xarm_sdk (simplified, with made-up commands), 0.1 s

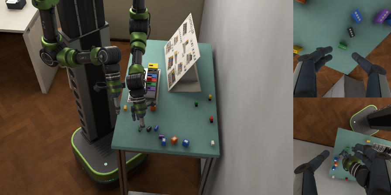R 393 -151 271, 0 0 -100, -91 43 0, 64, tips 0 -41 145, 12 40 146, -12 40 146. L 406 -39 65, -3 -5 -100, 95 -33 -2, 48, tips 0 33 145, 12 -32 147, -12 -32 146. Base. Camera 1193 -630 1303, -53 43 -73, 63 78 1
right.set_servo_cartesian([393.2, -151.5, 270.8, 179.8, 0.1, -115.2])
right.set_gripper_position(432)
right.move_thumb(0.0, -41.0, 145.1)
right.move_index(11.5, 40.2, 146.2)
right.move_middle(-11.5, 40.1, 146.3)
left.set_servo_cartesian([405.9, -39.2, 64.6, -179.1, 3.2, 71.1])
left.set_gripper_position(324)
left.move_thumb(0.0, 33.1, 145.4)
left.move_index(11.5, -32.0, 146.6)
left.move_middle(-11.5, -32.1, 146.4)
base.move(0.0, 0.0, 0.0)

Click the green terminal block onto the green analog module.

right.set_servo_cartesian([393.0, -151.6, 270.8, 179.8, 0.1, -115.2])
right.set_gripper_position(429)
right.move_thumb(0.0, -40.9, 145.2)
right.move_index(11.5, 39.9, 146.1)
right.move_middle(-11.5, 39.8, 146.3)
left.set_servo_cartesian([405.5, -39.7, 62.1, -179.1, 3.2, 71.1])
left.set_gripper_position(279)
left.move_thumb(0.0, 28.1, 145.4)
left.move_index(11.5, -27.0, 146.6)
left.move_middle(-11.5, -27.1, 146.4)
base.move(0.2, 0.0, 0.0)
